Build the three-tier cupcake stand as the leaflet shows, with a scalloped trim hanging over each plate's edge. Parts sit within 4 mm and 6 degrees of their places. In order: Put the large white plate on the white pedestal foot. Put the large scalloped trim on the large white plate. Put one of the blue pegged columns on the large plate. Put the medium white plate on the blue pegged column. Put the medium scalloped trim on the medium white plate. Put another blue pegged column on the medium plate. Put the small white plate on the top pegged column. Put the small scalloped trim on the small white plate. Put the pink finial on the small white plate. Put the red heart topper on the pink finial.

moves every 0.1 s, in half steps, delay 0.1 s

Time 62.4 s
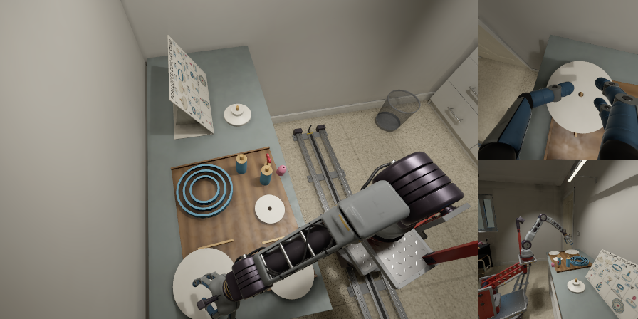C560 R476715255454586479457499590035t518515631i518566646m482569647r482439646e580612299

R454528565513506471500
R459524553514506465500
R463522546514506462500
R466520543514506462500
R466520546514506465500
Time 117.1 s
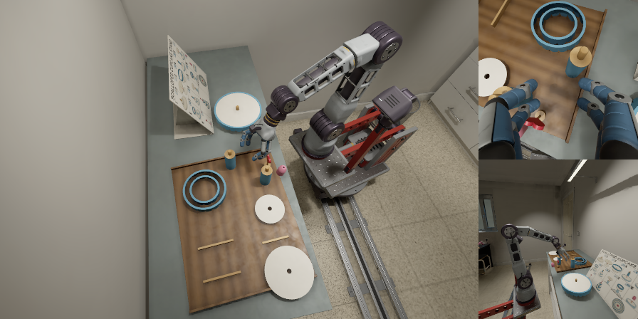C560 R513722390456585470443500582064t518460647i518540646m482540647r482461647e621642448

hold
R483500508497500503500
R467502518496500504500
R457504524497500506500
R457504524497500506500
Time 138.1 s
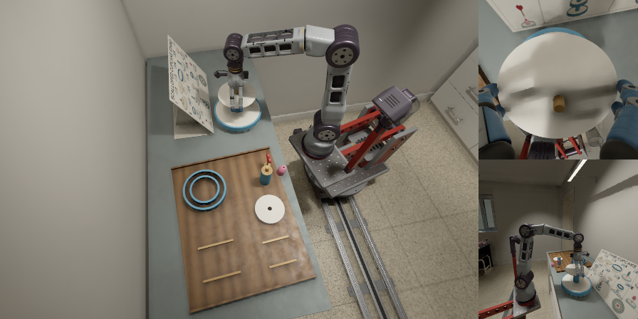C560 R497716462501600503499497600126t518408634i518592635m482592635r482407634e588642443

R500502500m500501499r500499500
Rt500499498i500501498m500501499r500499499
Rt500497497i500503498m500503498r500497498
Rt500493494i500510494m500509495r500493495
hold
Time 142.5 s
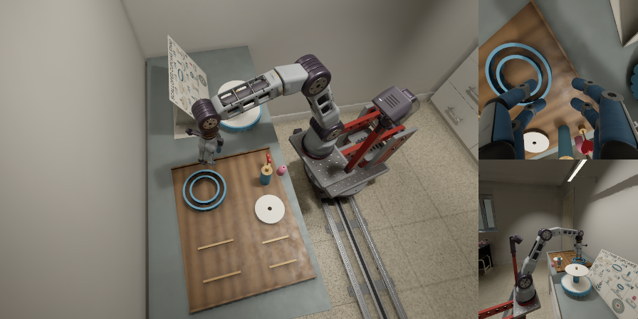C560 R471721382498600501532499595050t518461647i518527647m482527647r482473647e559654419

R495560486t500512500i500494500m500495500r500505500
R499550496t500512500i500496500m500496500r500504500
R499542499t500511500m500498500
R500524500t500501500i500496499m500496499r500505499
Rt500504498i500491497m500491497r500509497
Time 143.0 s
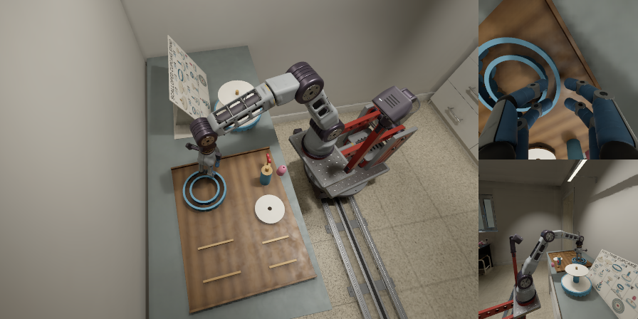C560 R470735377500600501533499594025t518477647i518517647m482518647r482482647e554657416

Rt500502500i500500499m500501500r500501500
Rt500503500i500499500m500499500r500501500
R500502500t500504499i500497499m500496499r500503499
R500514503501500499500t500501500i500503501m500502501r500497501
R500528503t500501501m500503501
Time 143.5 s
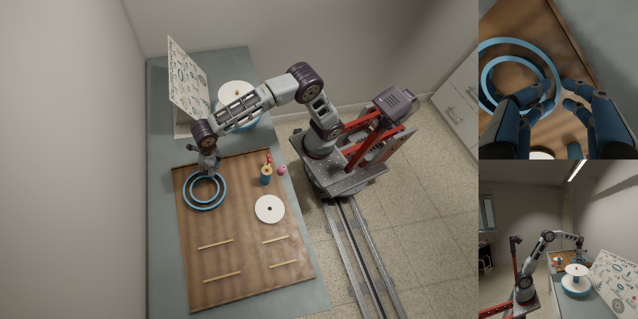C560 R470737377499600501533499594015t518482646i518513646m482513646r482487646e554657416

R500532503t500500501
R500528503
R504520510
R505512514
R507508519
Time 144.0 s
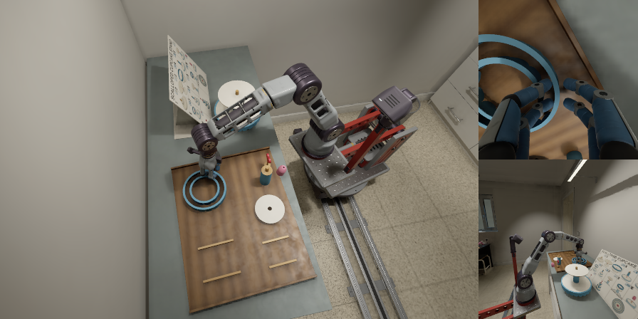C560 R470744378500600502533498594017t518483647i518516646m482516647r482484647e553658416

R507512516
R504508510
hold
hold
hold
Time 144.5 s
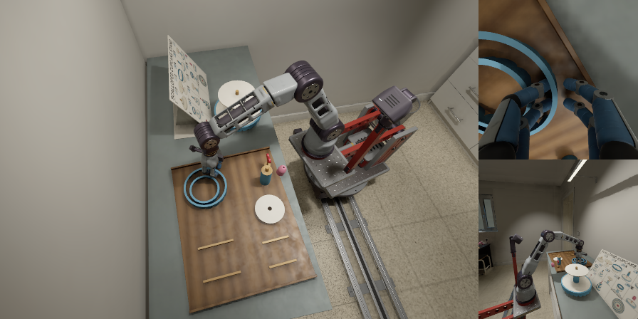C560 R472746382500600502533498594017t518483647i518516646m482516647r482484647e554657417

Rt500503500i500497500m500496500r500504500
Rt500505500i500495500m500495500r500505500
Rm500495500r500505500
Rt500505500i500495500m500495500r500505500
Rt500505500i500495500m500495500r500505500
Rt500505500i500495500m500495500r500505500
Rt500501500i500495500m500494500r500506500
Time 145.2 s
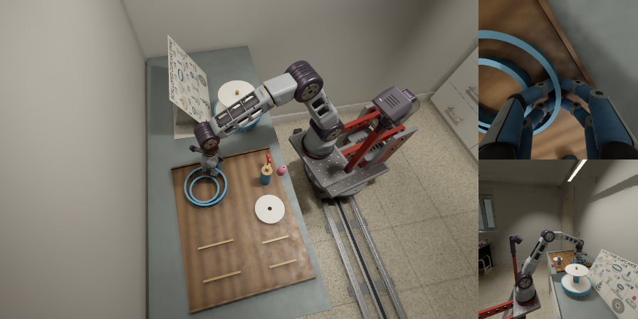C560 R472746382500600502533498594005t518490647i518510647m482510647r482490647e554657417

Rt500503498i500495497m500495497r500505497
Rt500508496i500488494m500488494r500512494
Rt500514493i500482490m500482489r500518489
R500492500i500484492m500482490r500518490
R500480500
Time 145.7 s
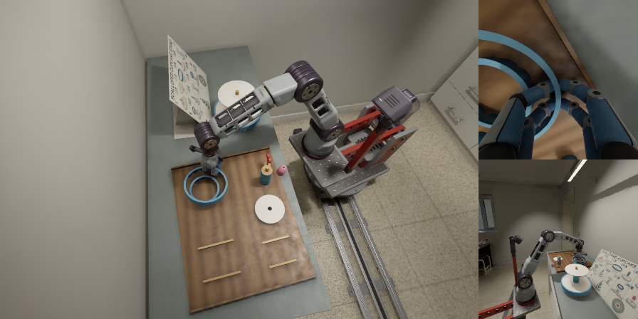C560 R472746382500600502533498594000t518493646i518506645m482507646r482494646e554657417

R500468500
R500464500
R500464500
R499470499
R500480500
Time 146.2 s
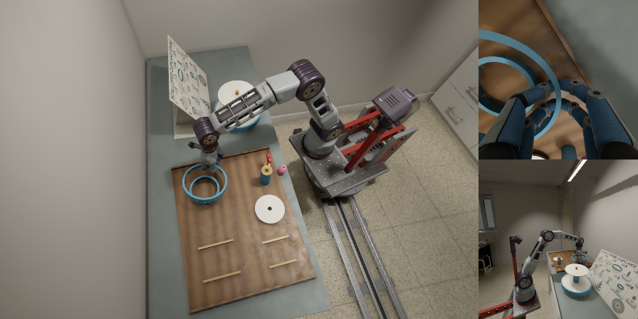C560 R472738382500600502533499594000t518494645i518506645m482506646r482494645e556656418

R500490500
hold
hold
R505492520503498500500
R513482543504498502500
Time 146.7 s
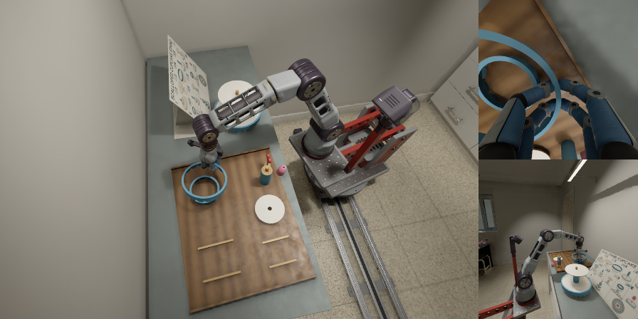C560 R472736382500600502533498594000t518494645i518506645m482506646r482494645e556656418

R520464567506496503500
R523454580508496503500
R525446587510494502500
R526444588511494500500
R526442588513494499500
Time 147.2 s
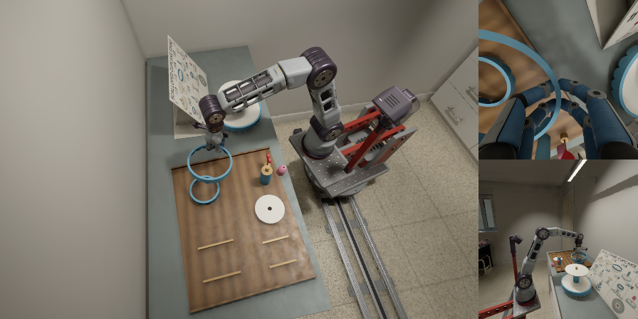C560 R477725400498600508529493595000t518494645i518506645m482506646r482494645e565650426

R526442588511494497500
R526442588510494499500
R526442588510496499500
R526442588511496497500
R523444588510496496500
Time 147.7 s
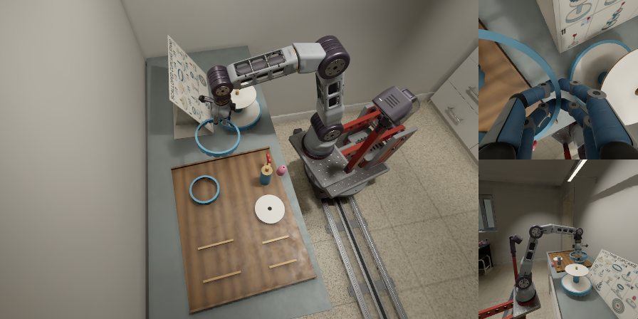C560 R484710424498599517525484596000t518494645i518506645m482506646r482494645e576645433

R526442588509496495500
R525444590509496495500
R527452593509498495500
R527462595509498495500
R529474600509496495500
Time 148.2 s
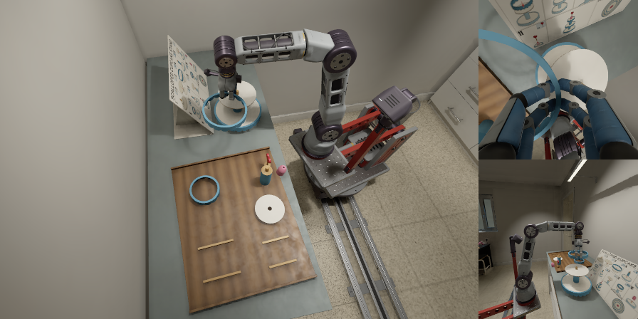C560 R491697447501597524521477595000t518494645i518506645m482506646r482494645e583643438

R529486603507496493500
R530500604507496493500
R529508603509498495500
R526516588507498496500
R519524570504498496500
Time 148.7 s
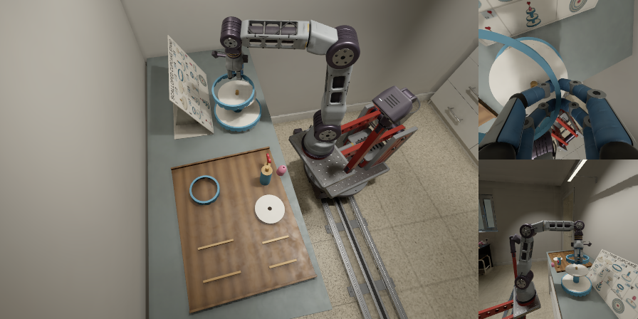C560 R498695473505595530517470594000t518494645i518506645m482506646r482494645e588642442

R512530541503498497500
R504534518
R501524504
R501510501
hold
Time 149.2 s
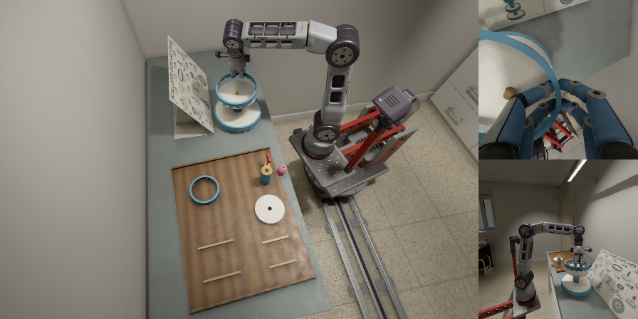C560 R500702481507595531516468593000t518494645i518506645m482506646r482494645e588642444

hold
R500508500
R501518501501500501500
R503522503
R503518506
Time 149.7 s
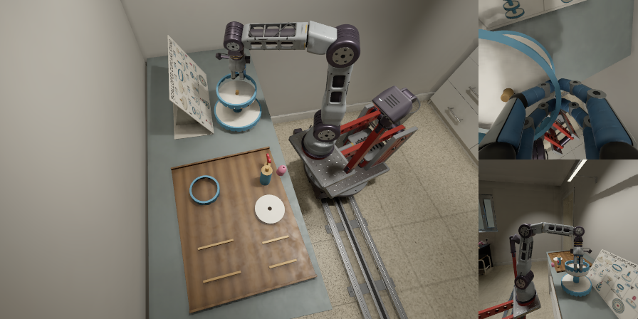C560 R501704481506595532516468593000t518494645i518506645m482506646r482494645e589642444

R501518507
R500520506
R501520504
R500518503m500481490r500516492
hold
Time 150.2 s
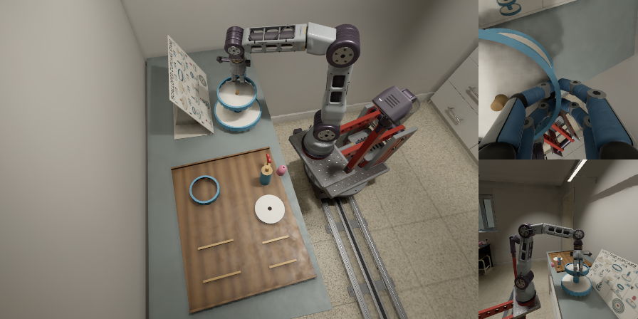C560 R501709483506595532516467593000t518494645i518506645m482506646r482494645e589642444

R500504500
hold
hold
Rt500505498i500492497m500490496r500509497
R500498500t500501500i500499500m500499500r500501500
Rt500499500i500501500m500501500r500499500
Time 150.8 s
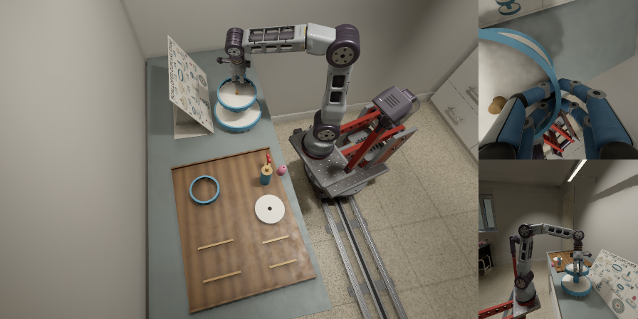C560 R501710483506595532516467593000t518493646i518507645m482507646r482494646e589642444

R500498500
R500498500t500499499i500500499m500500499r500499499
R500496500i500501499m500501499
R500496500t500495500i500505500m500505500r500495500
Rt500489500i500511500m500511500r500489500
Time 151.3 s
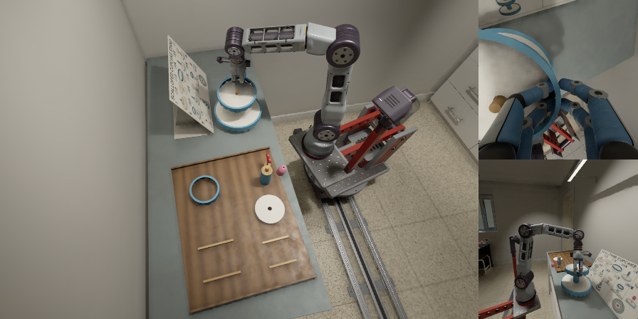C560 R501709483506595532516468593001t518491645i518509645m482509646r482492646e589642444

R500498500t500490501i500510501r500489501
R500498500i500507501
R500498500m500503501
hold
hold
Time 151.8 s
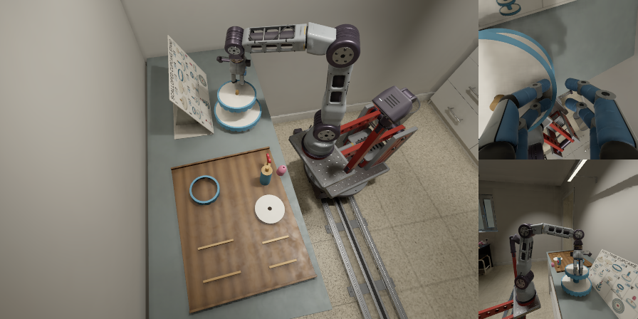C560 R501709483506595532516468593022t518481646i518519646m482519646r482481646e589642444

R500476500t500496500i500505500m500504500r500496500
R500454497500498500500t500492500i500508500m500508499r500492500
R506446480498488504500t500490500i500511500m500511500r500490500
R514458462497478508500t500489500i500512500m500512500r500488500
R523474448495472513500t500489500i500512500m500512500r500488500
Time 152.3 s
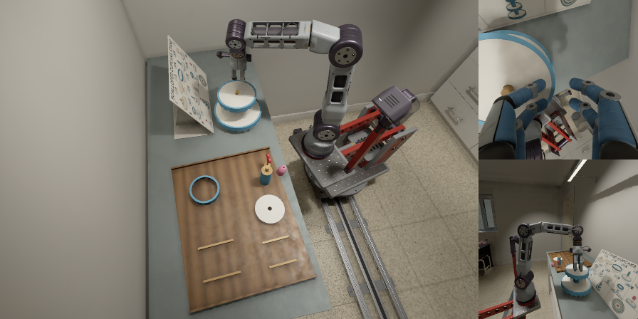C560 R502700480502595532511468594039t518472646i518527646m482527646r482473647e591642443

R521494444494468517500t500489500i500511500m500511500r500489500
R521502447494468520500
R520502451494468520500
R520502451494466520500
R520502451492466518500
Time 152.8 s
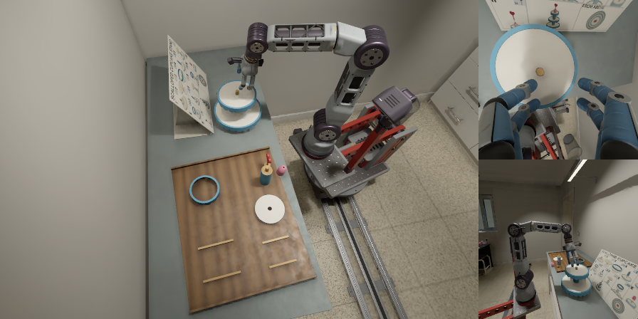C560 R506699467480595525489472596063t518460646i518539646m482539647r482461647e610641440

R520502451492468518500
R518502450492468521500
R520500451492468521500
R520500451492466518500
R520502445493466515500
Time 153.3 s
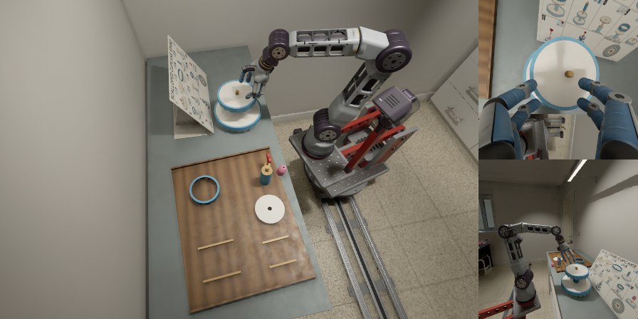C560 R511699454458590511466474591064t518460646i518539646m482540647r482461647e629643438

R523502437490464512500
R526502429487464507500
R526502420487464501500
R526504414487464495500
R528504410488464490500
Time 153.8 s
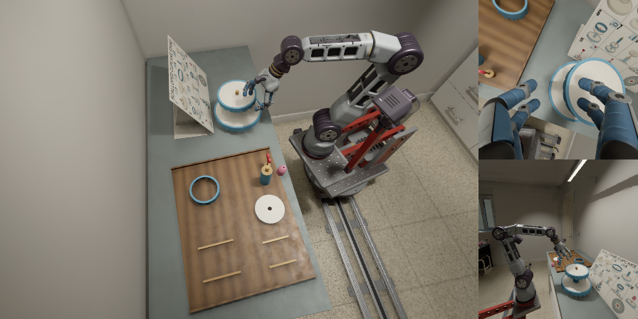C560 R516700435452587489441478578064t518460646i518540646m482540647r482461647e640646439

R529508406488464487500
R531512402486464488500
R531520399486466488500
R531526399486466491500
R531532399487468493500
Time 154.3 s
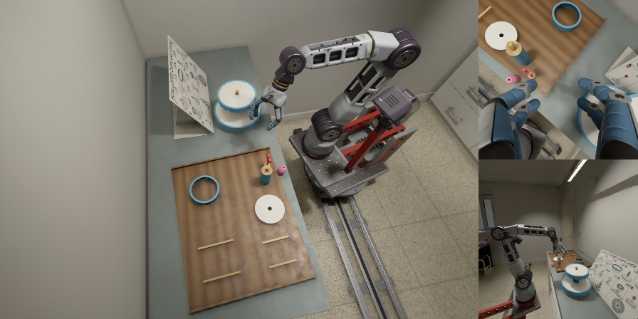C560 R525703410467589467419492558064t518460646i518540646m482540647r482461647e639646445

R534538402487470495500
R528540407487472495500
R523542417489476497500
R514544437492484497500
R505546456494492497500
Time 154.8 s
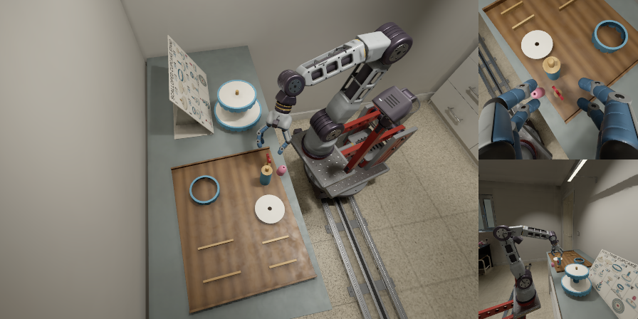C560 R532713386480586452407499537064t518460646i518540646m482540647r482461647e632644450

R496544473497496500500
R495540483
R496524490
hold
hold
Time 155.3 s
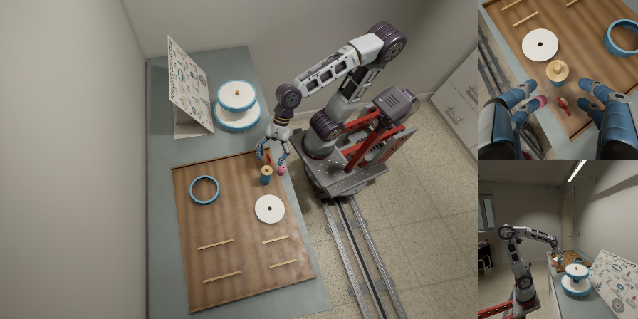C560 R531722381481585451406499535064t518460646i518540646m482540647r482461647e626643449

hold
R497516491
R492532483
R489544474
R489544474
R491542476
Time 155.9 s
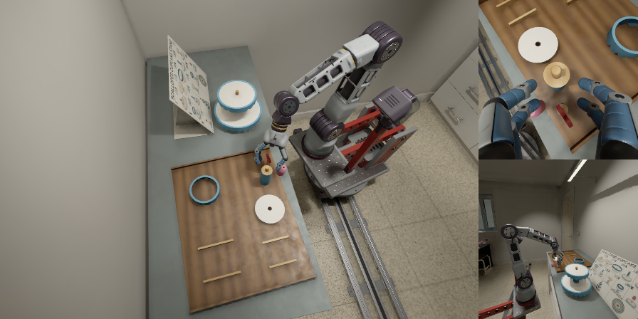C560 R530728377481585451406500535064t518460646i518540646m482540647r482461647e621642448

R493534481
R497520489
hold
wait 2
Rt500504500i500497500m500497500r500503500
Rt500507500i500493500m500493500r500507500
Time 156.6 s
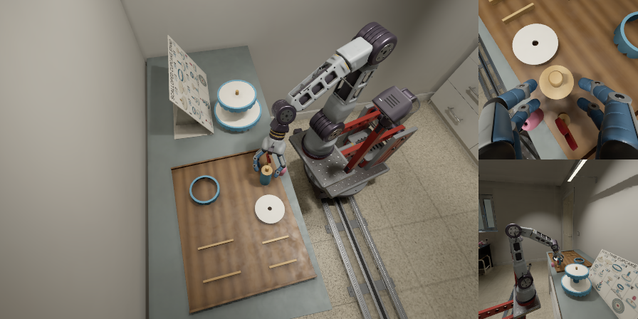C560 R529734374481585450406499535064t518460646i518540646m482540647r482461647e616641446

Rt500510500i500490500m500490500r500510500
Rt500511500i500488500m500488500r500512500
Rt500503500i500496500m500496500r500504500
Rt500508498i500488497m500488497r500512497
Rt500514496i500480494m500481494r500519494
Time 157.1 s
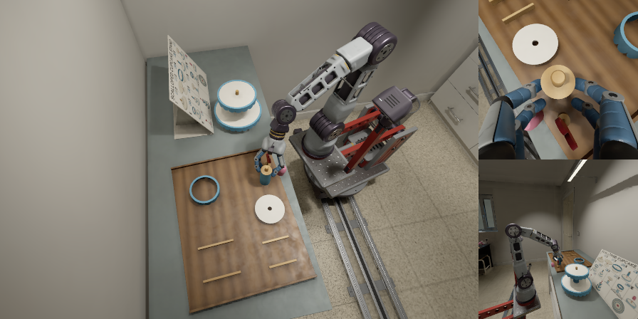C560 R529734374481585450406499535042t518471647i518529646m482529647r482472647e616641446

Rt500518495i500475492m500476492r500524492
R500490500i500477493m500483494r500517494
R500472500t500518495i500476493m500490497r500510497
R500460500t500515496i500480495m500501502r500499502
R500460500t500511498i500485497m500506504r500494504
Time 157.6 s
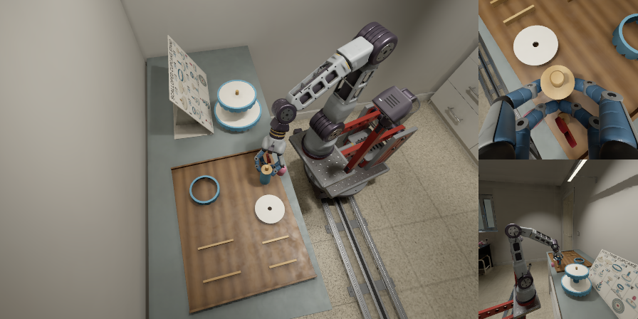C560 R529731374481585450406499535038t518473646i518527646m482507640r482493640e617641446

R500470500t500508499i500488498m500509504r500491504
R500484500t500506499i500491498m500511503r500489503
Rt500505499i500493499m500509503r500491503
Rt500504499i500494499m500508502r500492502
Rt500503499i500495499m500506501r500494501
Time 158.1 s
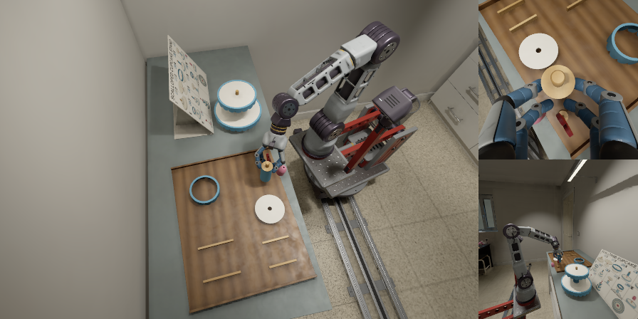C560 R529725374481585450406499535040t518472647i518528647m482517644r482483644e619642447

R497490503499502499500i500496499m500505501r500495501
R491468508500506500500
R484442518500514500500t500506499i500491498m500498500r500502500
R478420526500520500500t500509498i500487497m500493498r500507498
R474420536500526500500i500486496m500491497r500509497
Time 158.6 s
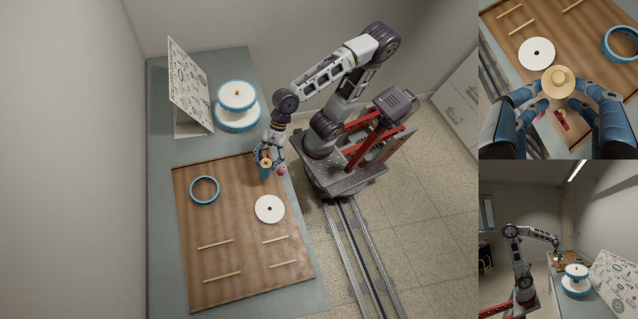C560 R527719376479585451408500539041t518472647i518529647m482524646r482477646e621642448

R469434546500532500500i500487497m500494498r500506498
R469452552500536500500t500507498i500490498m500501500r500499500
R468468553501538501500t500505499i500493499m500504502r500496502
R469478552501538501500t500504499i500494499m500506502r500494502
R469480552500538500500t500503499i500495499m500505501r500495501
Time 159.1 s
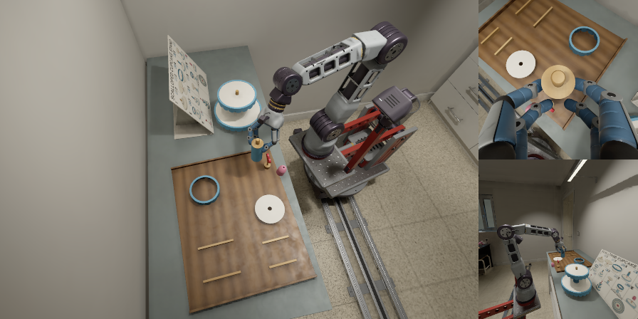C560 R519704387466585459423500563040t518472647i518528647m482518644r482482644e627643449

R469478554500538500500i500495499m500504501r500496501
R469480557501538501500
R470478564501538501500t500506499i500491498m500498500r500502500
R470474570501538501500t500508498i500488497m500494498r500506498
R470472581501538501500t500509498i500487497m500493498r500507498
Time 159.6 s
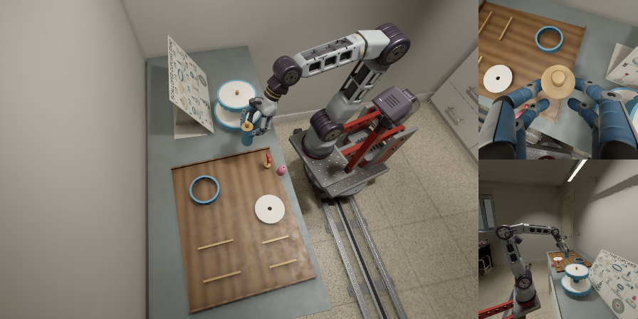C560 R511699402454584472448500585041t518472647i518528647m482523646r482477646e629644447

R472470590501538499500i500488497
R474468597500538500500t500507499i500490498m500499500r500501500
R476470600501536501500t500506499i500492498m500503501r500497501
R482472603501534501500t500505499i500493498m500505501r500495501
R489476604503532500500t500504499i500494499m500505501r500495501
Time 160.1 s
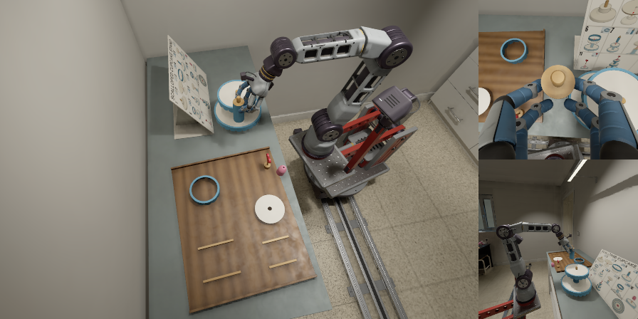C560 R504691426448584488478500598040t518472647i518528647m482517645r482483645e630644443

R493478606503532500500i500495499m500504501r500496501
R497480607503532500500m500503501r500497501
R500486599500528500500t500505499i500493499m500500501r500500501
R502496584500524500500i500492498m500498499r500502499
R501510559503516500500t500506499
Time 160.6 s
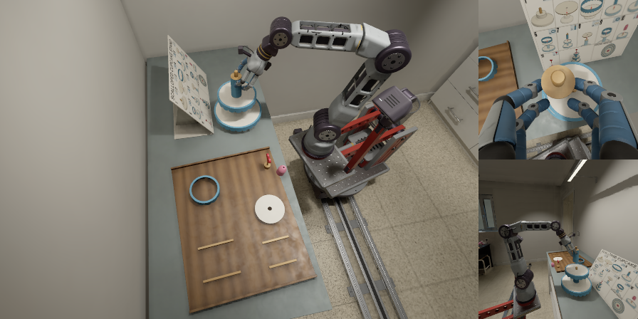C560 R502686450447584502503500600040t518472647i518529647m482523646r482478646e628643437

R501528530503508500500t500505499m500499499r500501499
R500530508i500493499
R500518500
hold
hold
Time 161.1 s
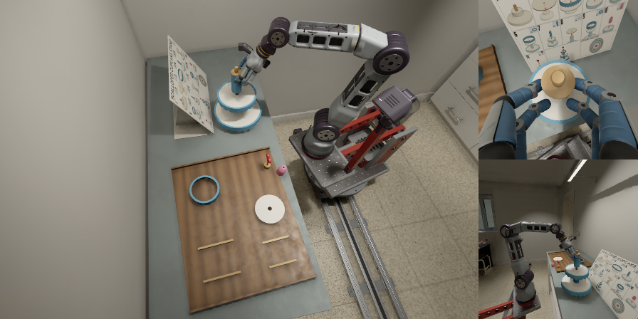C560 R502690461447584507513499599040t518472647i518529647m482521645r482479645e627643435

hold
R501508501m500501501r500499501
R503516503503500500500
R503520503
R501520501t500504499i500494499m500501500r500499500
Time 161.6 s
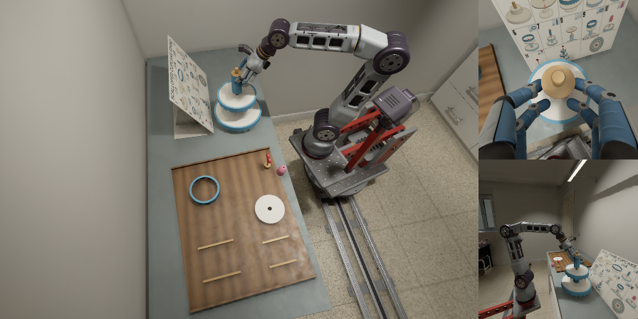C560 R502692461447584508513499599040t518472647i518529647m482522646r482478646e627643435

R500522500
R500520500i499495499m500501500r500498500
R501512499r500499500
Ri499494498
R500500500t500505499i499493498m500499500r500502500
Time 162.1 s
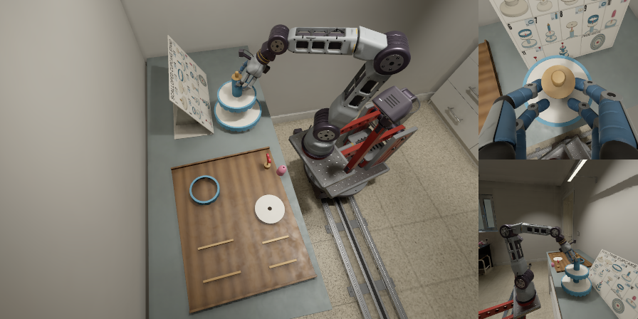C560 R503697461447584508513498599041t518472647i518529647m482523646r482477646e628643435

Ri499492498m500498500
Rt500504499i500494499
Rt500501500i500498500m500500499r500499500
Rt500499500i500501500m500502500r500498500
Rr500497500
Rt500499500i500501500m500503501
Rt500499500i500501500m500503500r500498500
Rt500497500i500503500m500504500r500496500
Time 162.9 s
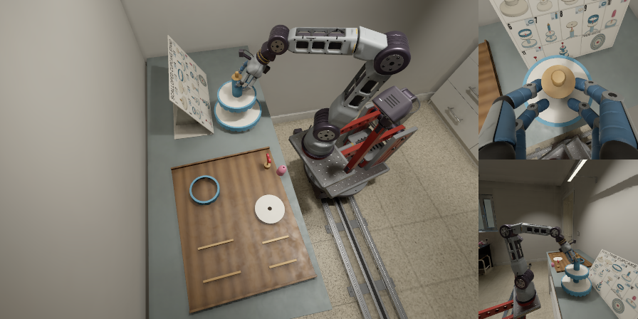C560 R503697461447584508513498599043t518471647i518530647m482523646r482477646e628643435

Rt500494499i500506499m500509500r500491500
Rt500491500i500509500m500512501r500488501
Rt500492500i500509500m500513501r500487501
Ri500506500
Ri500502500m500505500r500495500
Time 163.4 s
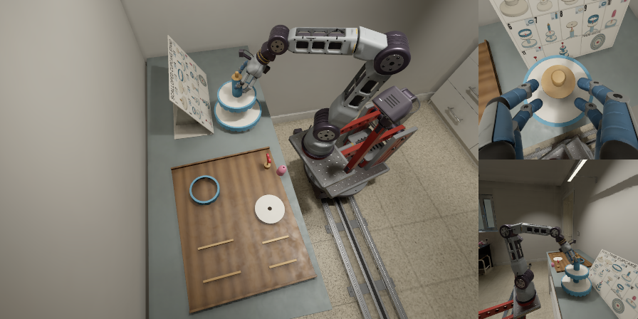C560 R503697461447584508513498599062t518461647i518539647m482536647r482463647e628643435

hold
hold
R510484499
R521466496
R534444495
R538432494
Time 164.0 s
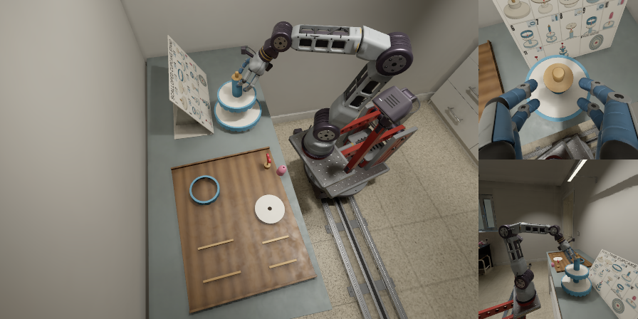C560 R505693461447584508513498599064t518460647i518540647m482540647r482460647e630644435

R531422495
R518424496
R507440499
R503458500
R500480500
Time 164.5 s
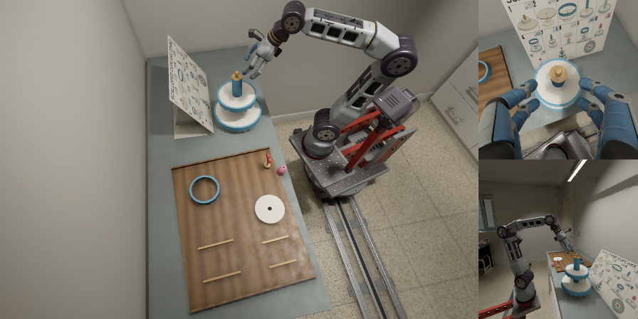C560 R511675460447584508513498599064t518460647i518540647m482540647r482460647e634645434

R500492500
hold
hold
hold
B500498506
B499494517
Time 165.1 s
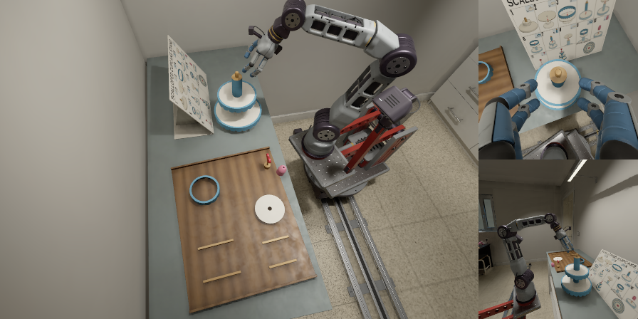C560 R511673460447584508513498599064t518460647i518540647m482540647r482460647e633644434

B497489530
B496483542
B494479553
B492475563
B490473571
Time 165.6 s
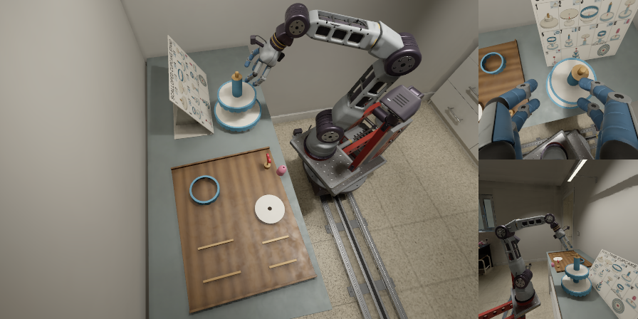C560 R513673445446584501499498600064t518460647i518540647m482540647r482460647e636644435

B487471576
B485470580
B484469582
B482471582
B480473580
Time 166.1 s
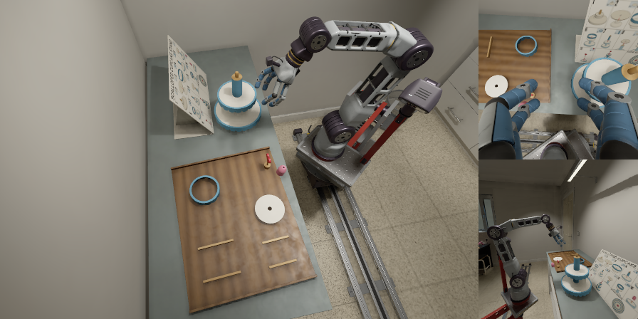C560 R526673417448584486472498596064t518460647i518540647m482540647r482460647e647644442

B480476576
B480479569
B482483561
B485486551
B488490541
